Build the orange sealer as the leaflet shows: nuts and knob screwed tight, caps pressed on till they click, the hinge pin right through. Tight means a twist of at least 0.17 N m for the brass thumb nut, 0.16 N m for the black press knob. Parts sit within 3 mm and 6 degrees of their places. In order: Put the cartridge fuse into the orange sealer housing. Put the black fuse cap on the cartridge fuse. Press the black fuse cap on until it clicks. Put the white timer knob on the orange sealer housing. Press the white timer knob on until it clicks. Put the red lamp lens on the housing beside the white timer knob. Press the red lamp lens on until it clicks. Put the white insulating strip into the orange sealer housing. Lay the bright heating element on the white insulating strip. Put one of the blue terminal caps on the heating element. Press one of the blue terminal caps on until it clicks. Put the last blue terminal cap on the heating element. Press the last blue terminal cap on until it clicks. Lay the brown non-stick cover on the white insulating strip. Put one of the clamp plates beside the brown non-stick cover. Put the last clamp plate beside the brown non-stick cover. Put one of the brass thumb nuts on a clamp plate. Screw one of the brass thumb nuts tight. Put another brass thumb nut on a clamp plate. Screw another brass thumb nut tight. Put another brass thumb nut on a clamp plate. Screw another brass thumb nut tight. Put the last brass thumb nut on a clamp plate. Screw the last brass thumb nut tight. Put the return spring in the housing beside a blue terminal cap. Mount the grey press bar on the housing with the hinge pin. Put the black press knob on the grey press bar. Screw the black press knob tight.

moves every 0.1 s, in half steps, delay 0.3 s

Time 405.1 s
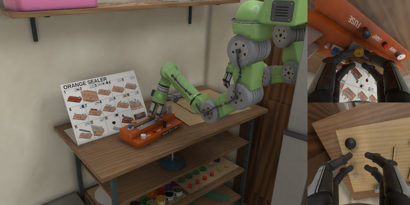C523 R616644659500600500407500464028t518478646i518522646m482522647r482478647e643606591 L499656584471596506478500402023t518519647i518481647m482485647r482515647e563622523

L500500497500502500500m500505500r500495500
Lm500505500r500495500
Lt500486495i500520492m500517491r500483491
Lt500473487i500538480m500533477r500467477
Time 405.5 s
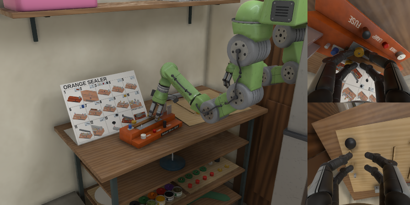C523 R616644659500600500407500464028t518478646i518522646m482522647r482478647e643606591 L499656584471596506478500402023t518520647i518481647m482491647r482509647e563622523

Lt500465479i500549466m500543462r500457462
L502498499m500542464r500458464
Lt500466479i500548466m500542464r500457464
hold
